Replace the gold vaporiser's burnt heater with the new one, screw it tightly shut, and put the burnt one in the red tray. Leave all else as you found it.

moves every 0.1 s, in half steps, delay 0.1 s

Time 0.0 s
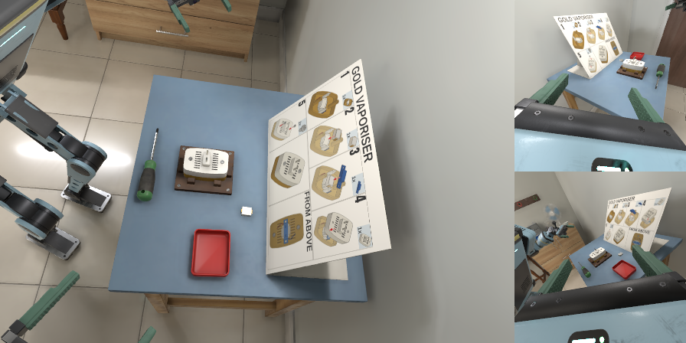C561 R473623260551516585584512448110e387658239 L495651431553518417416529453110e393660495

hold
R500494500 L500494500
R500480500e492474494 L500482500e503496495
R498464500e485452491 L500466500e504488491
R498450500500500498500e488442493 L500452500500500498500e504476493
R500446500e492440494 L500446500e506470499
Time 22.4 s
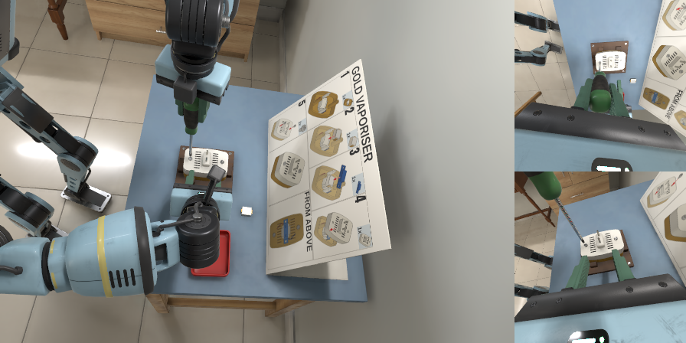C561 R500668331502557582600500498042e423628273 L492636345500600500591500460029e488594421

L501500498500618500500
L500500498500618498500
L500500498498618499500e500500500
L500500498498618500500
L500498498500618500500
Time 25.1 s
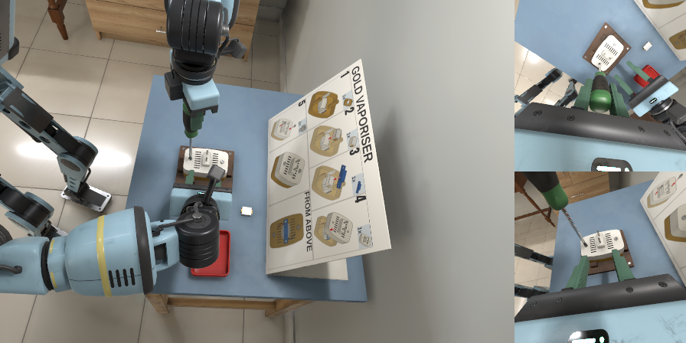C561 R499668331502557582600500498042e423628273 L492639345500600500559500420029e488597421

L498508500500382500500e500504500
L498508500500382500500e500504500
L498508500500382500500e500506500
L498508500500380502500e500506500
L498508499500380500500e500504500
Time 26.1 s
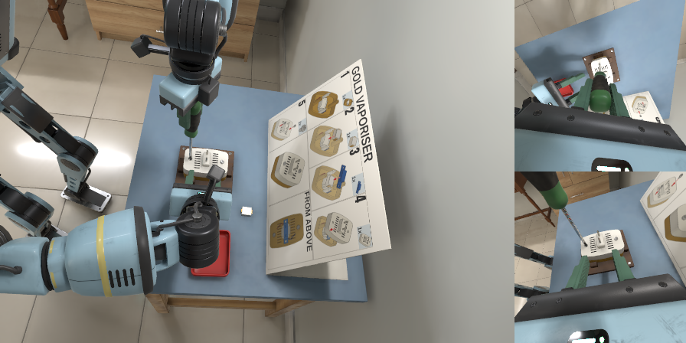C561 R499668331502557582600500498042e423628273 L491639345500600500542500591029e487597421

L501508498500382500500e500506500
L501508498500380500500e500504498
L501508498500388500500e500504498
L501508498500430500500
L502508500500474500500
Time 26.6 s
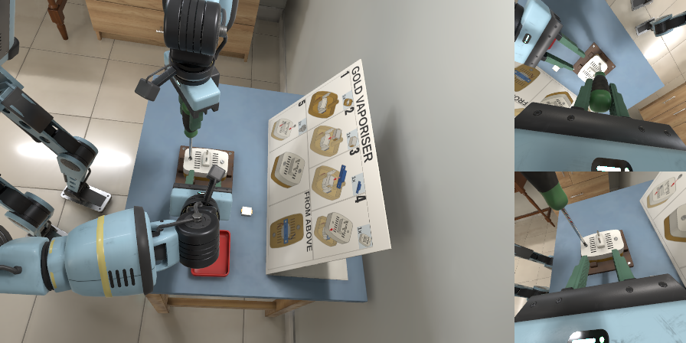C561 R500668331502557582600500498042e423628273 L491639345500600500440499580029e487597420

hold
hold
L500490500
L500476500500508498500
L500478500498548499500
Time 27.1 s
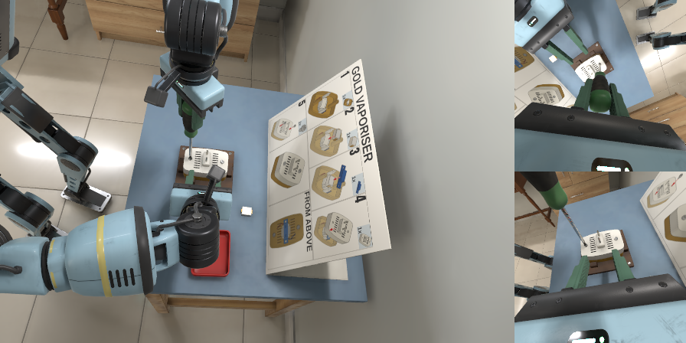C561 R500668331502557582600500498042e423628273 L491638345500600500432500573029e487597420

L499490502500592500500
L501500504500612500500e500498502
L500500502500616500500
L500500502500616500500
L500498502500616500500e500498500
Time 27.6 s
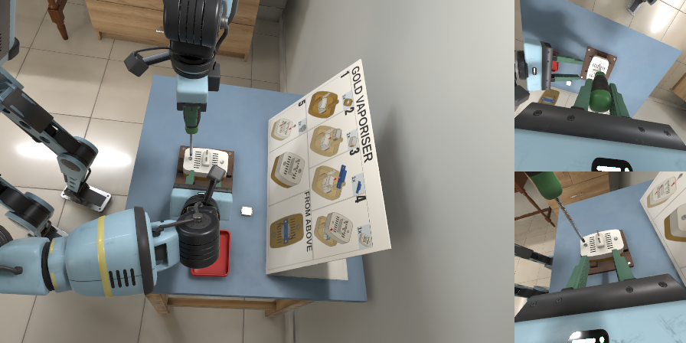C561 R500668331502557582600500498042e423628273 L491636345500600500503500600029e487596421

L502500501500616500500
L502500501500618500500
L502500501500618500500e500498500
L502500500500618498500
L502500500500616498500
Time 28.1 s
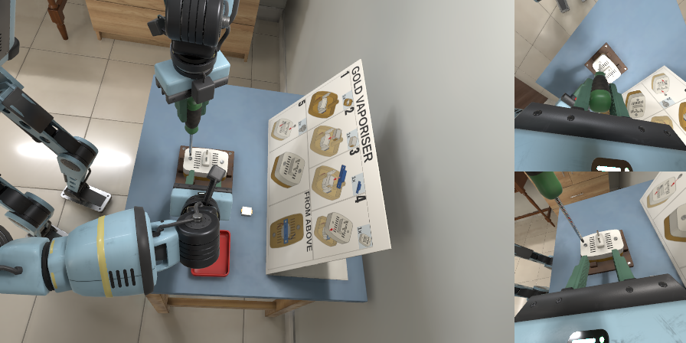C561 R500668331502557582600500498042e423628273 L491636346500600500590500544029e487596421

L502500500500616500500e500498500
L502500500500618500500
L501500498500618500500
L501500498500618500500e500498498
L501498498498616500500
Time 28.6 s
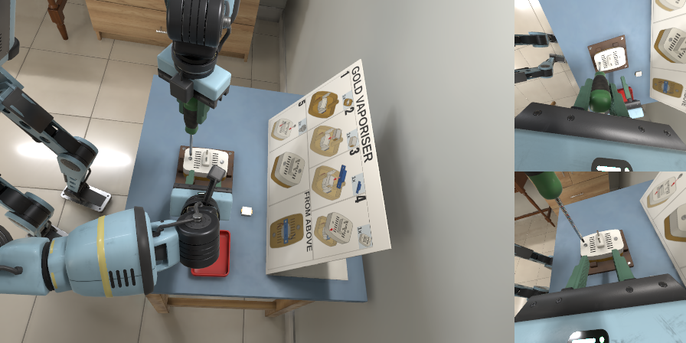C561 R500668331502557582600500498042e423628273 L492636345500600500580500441029e487596420

L500498498498616499500
L500500498500618498500e500498500
L500500498500618500500
L500500498500618500500
L498500499500616500500e500498500
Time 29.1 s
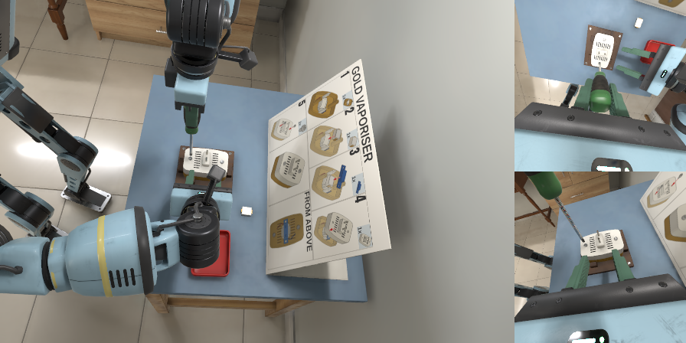C561 R500668331502557582600500498042e423628273 L492636345500600500484500401029e487596420

L498500499500610500500
L500504498498570500500
L500510500
L500518500500504500500
L500524500500492500500
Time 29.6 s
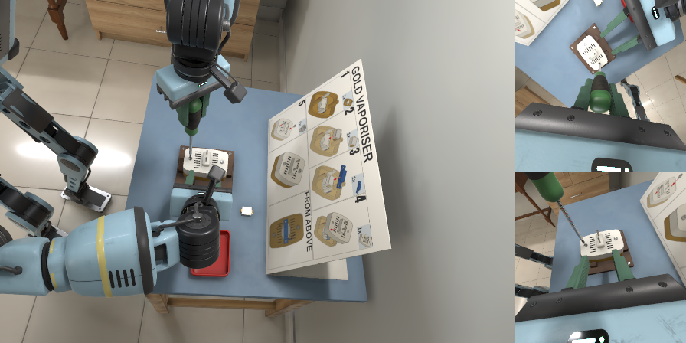C561 R500668331502557582600500498042e423628273 L492637345500600500422500438029e487597420

L500516500500452500500
L502508501500408500500e500500502
L502508501500386500500e500500502
L502508501500382502500e500504500
L502508501500382502500e500506500
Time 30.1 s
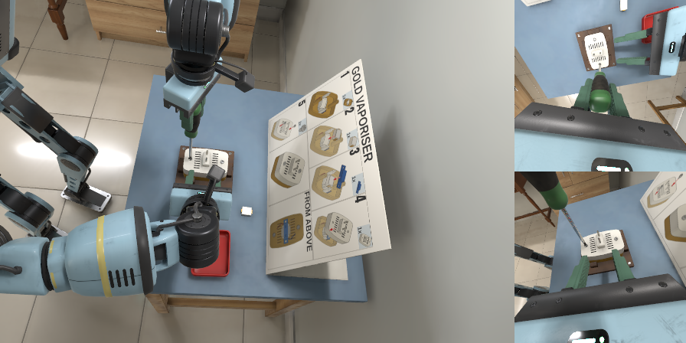C561 R499668331502557582600500498042e423628273 L492639345500600500466500406029e487598420

L500508502500380500500e500504500
L499508502500380500500e500508506
L500508502500380500500e500508506
L500508502500382502500e500506502
L500508502500382500500e500506502
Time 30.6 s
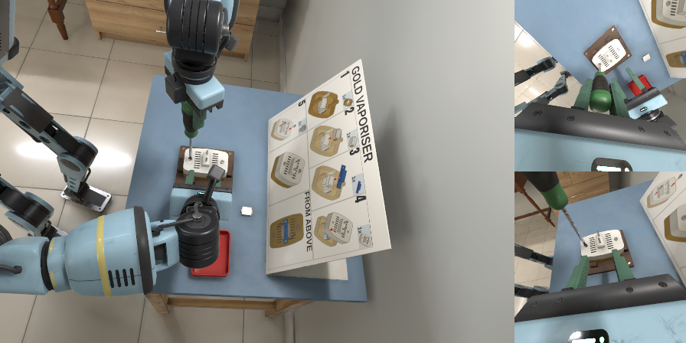C561 R500668331502557582600500498042e423628273 L492639345500600500568500427029e487598421

L498506500500380500500e500504500
L498506500500380500500
L500506500500380500500
L500506500500382500500
L500506498500382500500e500504500
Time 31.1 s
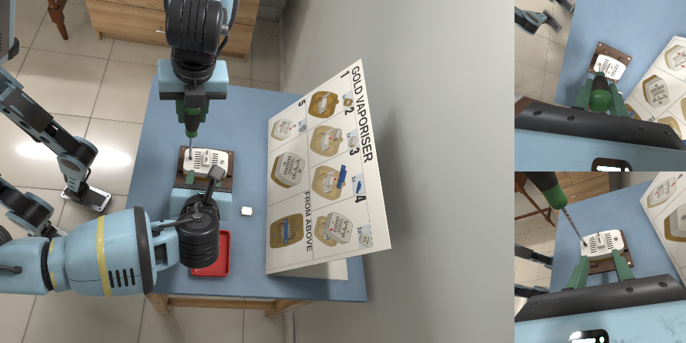C561 R500668331502557582600500498042e423628273 L491639346500600500596500526029e487599421

L500506498500380500500
L500506498500380500500
L500506498500380500500e500502500
L500506498500382500500
L501506498500382500500
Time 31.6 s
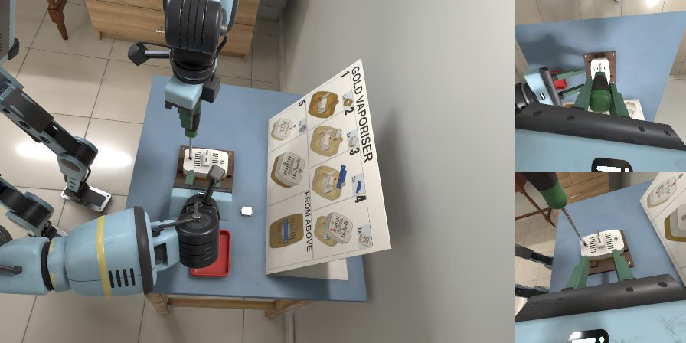C561 R500668331502557582600500498042e423628273 L491639345499600500521500598029e487600420

L501506498500380500500
L501506498500388500500
L502506500500430500500e500500500
L502506500500474500500
hold
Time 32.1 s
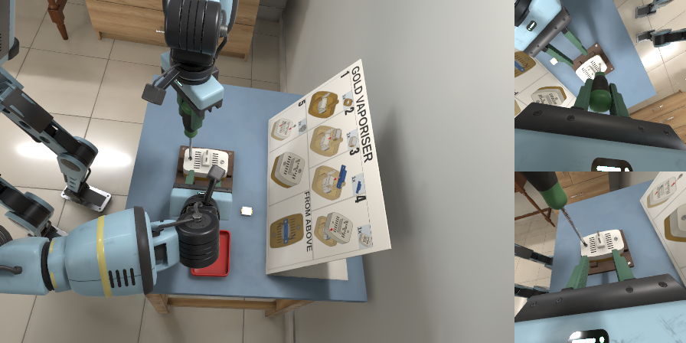C561 R500668331502557582600500498042e423628273 L491639345499600500433500575029e487601420

hold
L500490500e500484502
L500476500500506498500e501466504
L500476500500548498500e501468504
L499490502500592500500e500486502
